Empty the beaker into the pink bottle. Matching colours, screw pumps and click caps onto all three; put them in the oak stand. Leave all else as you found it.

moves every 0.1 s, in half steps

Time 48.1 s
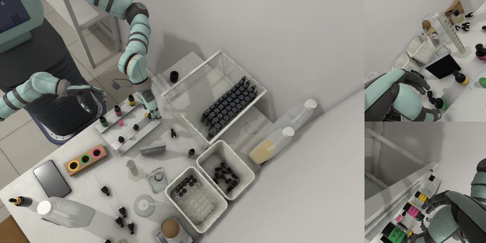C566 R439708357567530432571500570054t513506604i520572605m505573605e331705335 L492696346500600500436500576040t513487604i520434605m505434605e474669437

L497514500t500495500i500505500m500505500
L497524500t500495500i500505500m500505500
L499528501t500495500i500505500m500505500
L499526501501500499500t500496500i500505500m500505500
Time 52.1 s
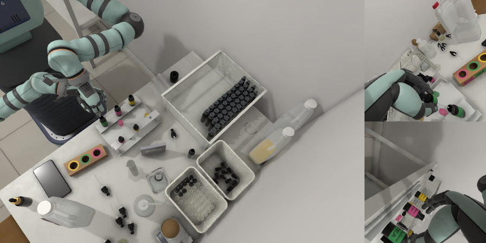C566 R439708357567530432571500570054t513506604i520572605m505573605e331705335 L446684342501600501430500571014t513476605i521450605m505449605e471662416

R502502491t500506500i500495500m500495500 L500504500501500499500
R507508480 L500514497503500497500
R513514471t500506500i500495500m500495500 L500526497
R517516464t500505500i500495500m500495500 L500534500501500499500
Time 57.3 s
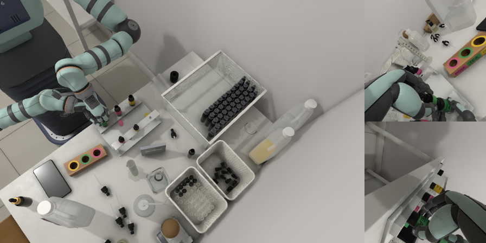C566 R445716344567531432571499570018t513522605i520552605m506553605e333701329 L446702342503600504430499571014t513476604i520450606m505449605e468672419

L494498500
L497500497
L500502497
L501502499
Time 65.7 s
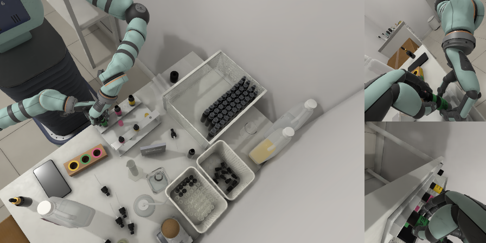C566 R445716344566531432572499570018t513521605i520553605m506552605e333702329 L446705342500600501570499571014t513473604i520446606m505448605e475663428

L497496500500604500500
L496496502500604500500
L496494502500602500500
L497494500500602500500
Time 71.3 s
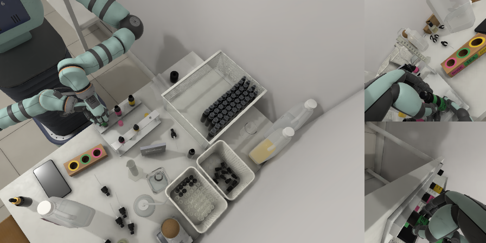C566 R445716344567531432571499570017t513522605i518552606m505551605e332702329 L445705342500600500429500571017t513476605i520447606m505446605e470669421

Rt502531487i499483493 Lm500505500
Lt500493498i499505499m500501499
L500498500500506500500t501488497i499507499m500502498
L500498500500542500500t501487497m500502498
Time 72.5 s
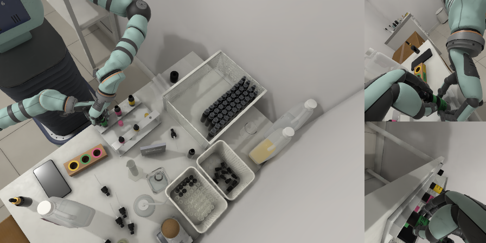C566 R445716344566531432572499570017t512522604i519552606m505552605e332702329 L445705342500600501561499580014t513475605i520448606m505448605e476661430

L497496500500600500500
L494496500500602500500
L494496500500594500500
L497496500500558500500
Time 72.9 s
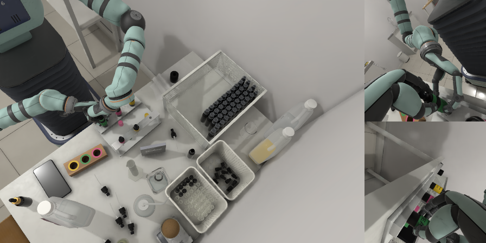C566 R445716343566531432572499570017t512522604i519552606m505552605e332702329 L445705342500600500598500518014t513475605i520448606m505448605e472660416

L496496502500522500500
hold
Lt501490497i499507498m500503498
R500498500 L499496501t500492498i500505499m500502499
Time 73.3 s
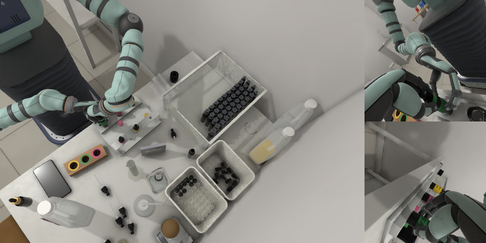C566 R445716344567531432572499570017t512522604i519552606m505552605e332702329 L445705342500600500600500508014t513475605i520448606m505449605e471659413

Lt500497500i500502500m500501500
Lt500501500i499500500m500499500
Lt500501500i499499500
Lt500501500i500498500m500498500
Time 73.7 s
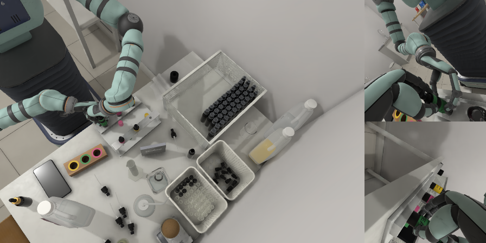C566 R445716343567531432572499570017t512522604i519552606m505552605e332701329 L445705342500600500600500508018t513478605i520447606m505448605e471659413

Lt500502500i500497500m500497500
Lt500505499i500493499m500494500
Lt500506499m500494500
Lt500504500
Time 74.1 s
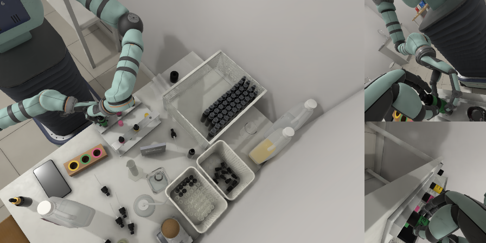C566 R445716343567531432571499570017t512522604i519552606m505552605e332701329 L445705342500600500600500508027t513482604i520441605m505442605e471659413

Lt500501500
Lt500499500m500499500
Lt500498500
L499498501499498499500
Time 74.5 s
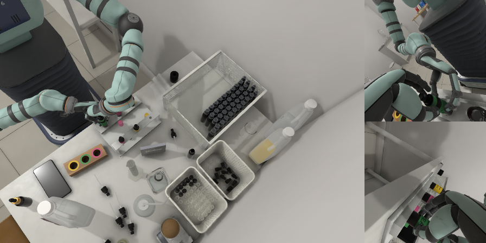C566 R445716343567531432571499570017t512522604i519552606m505552605e332701329 L445705342500600500600500508030t513482604i520440605m506440605e471659413

L497498503494490495500
L494496503488482489500
L494498503484478488500
L496498504482474487500
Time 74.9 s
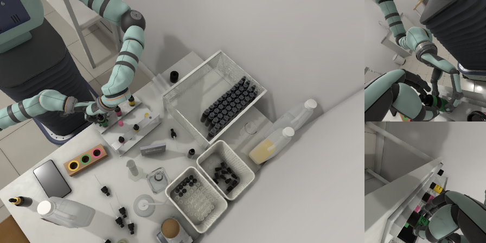C566 R445716343567531432571499570017t512522604i519552606m505552605e332701329 L445705342507600493598495520029t513482604i520440605m506440605e473661419

L496498504481474485500
L494498503481474485500
L496498502481474485500
L496498502481474485500
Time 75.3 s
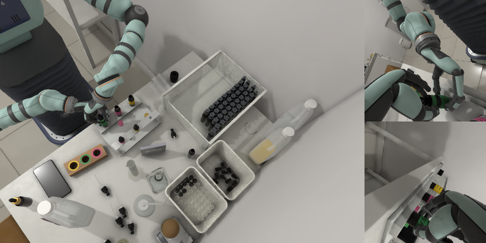C566 R445716343567531432571499570017t512522604i519552606m505552605e332701329 L445705342520596482591489541029t513482604i520440605m506440605e475663428

L494500503481474485500
L494498503481474485500
L493498502481476485500
L494500500482476484500
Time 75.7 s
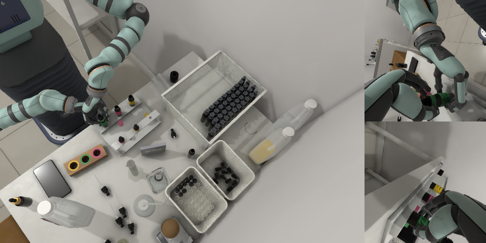C566 R446716343567531432571499570017t512522604i519552606m505552605e332701329 L444705342535590474579487559029t513482604i520440605m506440605e475666433

L494500500482474484500
L496498502481474485500
L496498502481474485500
L494500500481474485500
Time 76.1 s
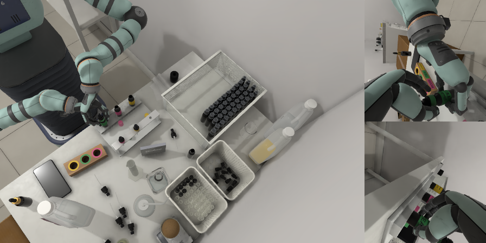C566 R445716343567531432571499570017t512522604i519552606m505552605e333701329 L444705342548582470567488574029t513482604i520440605m506440605e472673436

L494500500481474485500
L494498500482474484500
L494498500482474484500
L494500500481474485500
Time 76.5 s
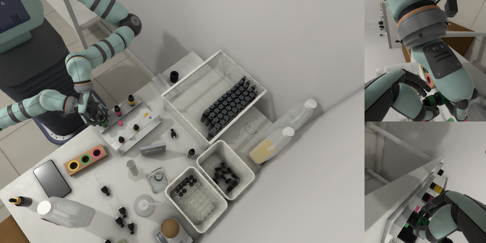C566 R445716343567531432571499570017t512522604i519552606m505552605e333701329 L444705342564571471547493588029t513482604i520440605m506440605e466683436

L494500500482476487500
L496498502485480487500
L496498502491488492500
hold
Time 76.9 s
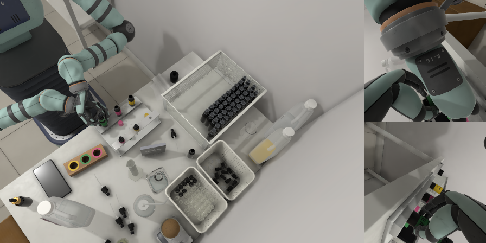C566 R445716343567531432571499570017t512522604i519552606m505552605e333701329 L444705342574562474533500594029t513482604i520440605m506440605e459690435

L499498501500500497500
hold
L499498501500500500500
Lt500497500i500503500m500503500
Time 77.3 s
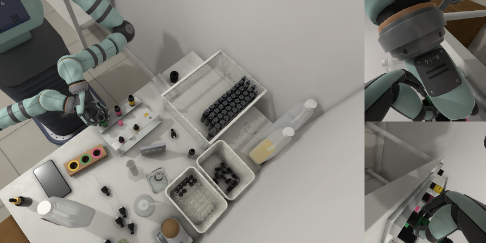C566 R445716343567531432571499570017t512522604i519552606m505552605e333701329 L444706342574562474533500594029t513482604i520440605m506440605e459690435

L501496501t500495500i500505500m500505500
L503496500m500505500
Lt500496500i500505500m500505500
Lt500496500i500505500m500505500
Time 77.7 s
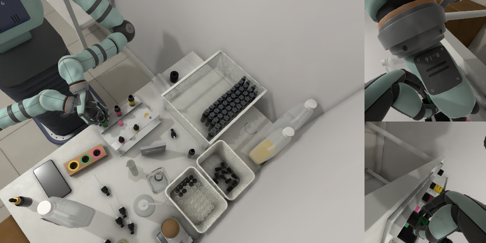C566 R445716343567531432571499570017t512522604i519552606m505552605e333701329 L444706342574562474533500594020t513477605i520445605m506445605e459690435

Lt500501500i500505500m500505500
L500496503499502499500i500505500m500500499
L500496503499516499500t501488497i499504499m500505498
L500498506500530500500t502475491i499509496m499509495
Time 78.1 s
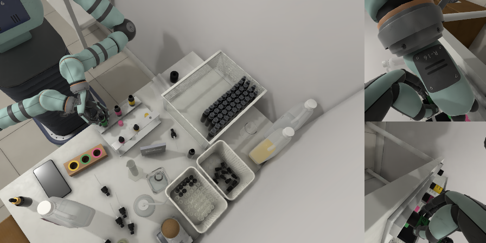C566 R445716343567531432571499570017t511522604i519552606m505552605e333701329 L444705342573561470538500593017t513477605i520448606m506448605e461688437

L502498507500538500500t503468486i498513494m499514493
L500498506500540500500t503471487i498514494
L502496504500540500500m499515493
L502496504499536501500
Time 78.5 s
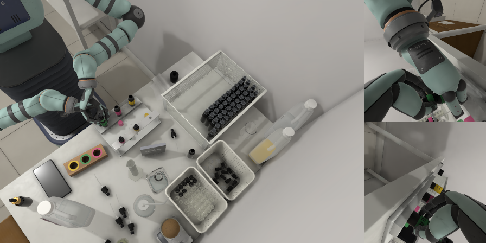C566 R446716343566531432572499570017t512522604i519552606m505552605e332701329 L444706343562561451563500578013t514473604i520449605m506448605e471677444

L500496503499522501500t501473488
Lt500476490i498513495m499514493
Lt499482493i498510496m500512494
hold
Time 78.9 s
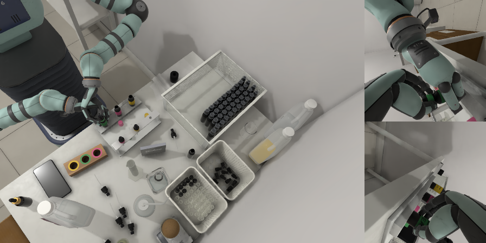C566 R445716343566531432572499570017t512522604i519552606m505552605e332702329 L445706343556561445570500572013t515473604i520449605m504447606e473673446

L499496499500504500500
L499496501500518500500
L500498503500532500500
L502498504500538500500t499480492
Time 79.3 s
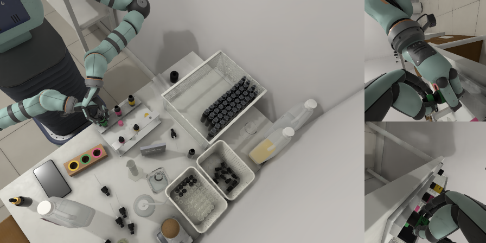C566 R445716343566531432572499570017t512522604i519552606m505552605e333702329 L445706343549562438578500563013t515474604i520449605m506447606e476667447

L502498504500540500500t499477491i498512496m499514493
L500498503500540500500t499475489i498513495m499516492
L501496501500536500500t499474489i498514495
L501496501500522500500i498514494m498517491
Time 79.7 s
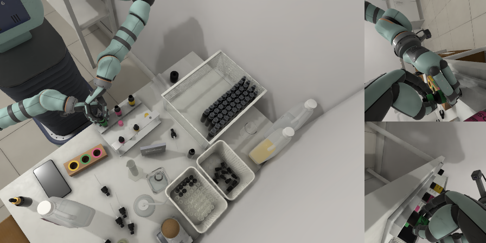C566 R445716343566531432572499569017t513522604i519552606m505552605e332702329 L445706343533561428591500541013t515473603i520448605m506447606e481650445

hold
L497496500500504500500
hold
hold
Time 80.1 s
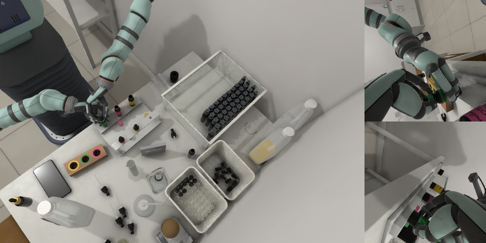C566 R445716343566531432572499569017t513523604i519552606m505552606e333702329 L445705343528561426593500536011t516472603i520448605m501448606e481647444

L494498500501512501500t497476490i497515494m503517491
L497498500500524500500
L501498499500526500500
L500498500500526500500
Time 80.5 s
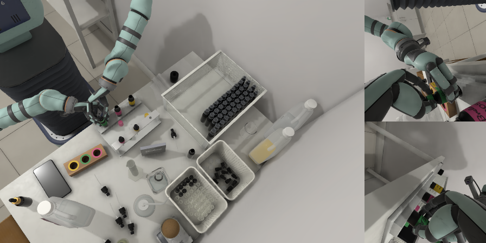C566 R445716343566531432572499570017t513523604i519552606m505552605e332702329 L445705343518561423597500523009t515471603i519449605m499449605e482636437

L500498500500528500500t496477490m505517490
L500498500500526500500
L500498500501518499500
Lt493480491i499511495m503516490
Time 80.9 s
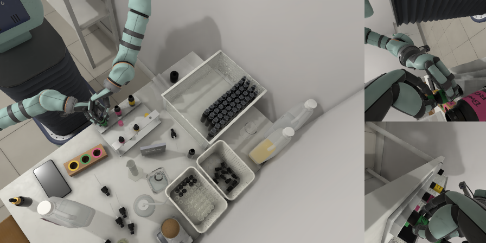C566 R445716343566531432572499570017t513523604i519553606m505551605e332702329 L445705344505561421600500507008t516470603i519450604m502449606e480626429

hold
Lt492480491m502515491
hold
Lt491478490i497513495
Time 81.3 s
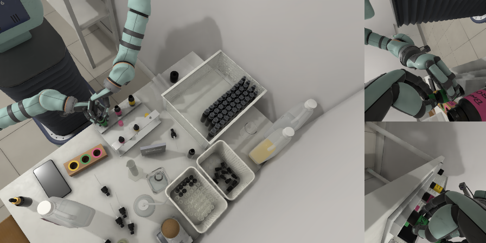C566 R445716343566531432572499569017t514523604i519553606m505551605e332702329 L445705344505561421600501506009t517470603i520450604m505448606e480626429

hold
Rt500530488i498481492
L500504500501504499500t490479490
L501504499501518499500
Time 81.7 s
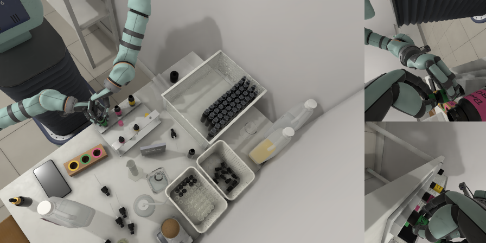C566 R445716343566531432572499569017t514523604i518553606m505551605e333702329 L445704344504561421600501506009t517470603i519449605m505447606e480626429

L503504500501530499500
L503504500501522499500t489479490
hold
hold
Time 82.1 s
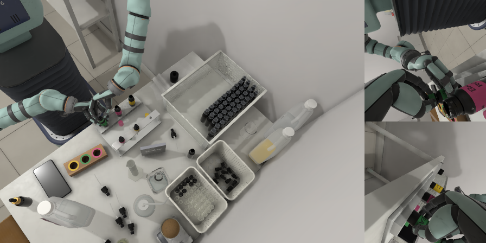C566 R445716343566531432572499569017t514523604i518553606m505551606e333702330 L445705343493561421600501493009t517470603i519449605m505447606e478623424

L499504501501500496500
L497504500500486497500
Rt499529488m500486493 L496504499501472499500
L494504500501466499500
